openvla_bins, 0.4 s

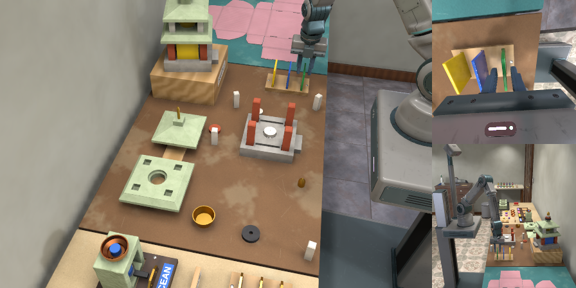R 303 -253 1350, 0 70 71, 98 15 -15, 26. Base. Camera 873, 0 -69 -72

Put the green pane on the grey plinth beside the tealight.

128 128 128 129 129 127 0 128 128 128
